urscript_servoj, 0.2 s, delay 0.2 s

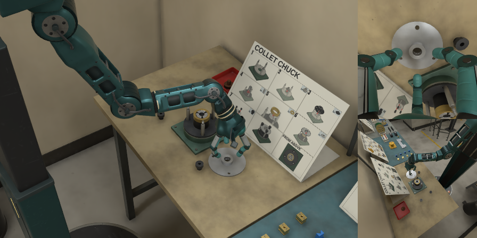R joints 23 19 74 -28 -64 -134, 487 -221 908, 0 0 -100, -45 89 0, 62, tips 0 -39 152, 34 20 152, -34 20 152. Torso joints 836. Base. Camera -266 -998 2101, 41 58 -70, 81 -59 -1
servoj([0.3989, 0.3290, 1.2983, -0.4825, -1.1095, -2.3327])
rq_move(149)
set_thumb([0.000, -0.039, 0.152])
set_index([0.034, 0.020, 0.152])
set_middle([-0.034, 0.020, 0.152])
set_torso([0.836])
set_base([0.000, 0.000, 0.0000])

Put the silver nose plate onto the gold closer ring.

servoj([0.3978, 0.3464, 1.1102, -0.5341, -0.9590, -2.2333])
rq_move(170)
set_thumb([0.000, -0.033, 0.152])
set_index([0.026, 0.015, 0.151])
set_middle([-0.026, 0.015, 0.151])
set_base([0.000, 0.000, 0.0001])
